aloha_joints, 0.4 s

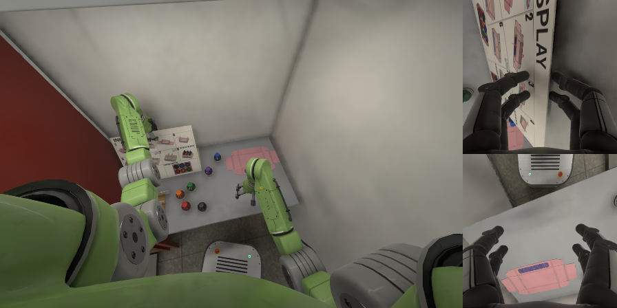R joints -26 -30 57 79 130 135 65, 375 -49 149, -1 1 -100, -2 100 1, 113, tips 18 -65 147, 18 65 147, -18 65 147, -18 -65 147. L joints 32 24 40 44 146 113 -48, 603 505 253, 26 10 -96, 90 34 28, 33, tips 18 25 146, 18 -24 146, -18 -24 146, -18 22 146. Torso joints 845. Base. Camera 104 11 880, 56 7 -82, 13 -99 0
[0.554, 0.417, 0.700, 0.770, 2.551, 1.966, -0.830, 0.26, 0.018, 0.025, 0.146, 0.018, -0.024, 0.146, -0.018, -0.024, 0.146, -0.018, 0.022, 0.146, -0.458, -0.519, 0.992, 1.374, 2.277, 2.350, 1.138, 0.90, 0.018, -0.065, 0.147, 0.018, 0.065, 0.147, -0.018, 0.065, 0.147, -0.018, -0.065, 0.147, 0.845, 0.000, 0.000, 0.000]

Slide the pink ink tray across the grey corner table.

[0.557, 0.364, 0.728, 0.839, 2.578, 1.935, -0.816, 0.28, 0.018, 0.026, 0.146, 0.018, -0.026, 0.146, -0.018, -0.026, 0.146, -0.018, 0.026, 0.147, -0.300, -0.118, 0.968, 1.025, 2.238, 2.388, 0.942, 0.90, 0.018, -0.064, 0.147, 0.018, 0.065, 0.147, -0.018, 0.065, 0.147, -0.018, -0.065, 0.147, 0.845, 0.000, 0.000, 0.000]
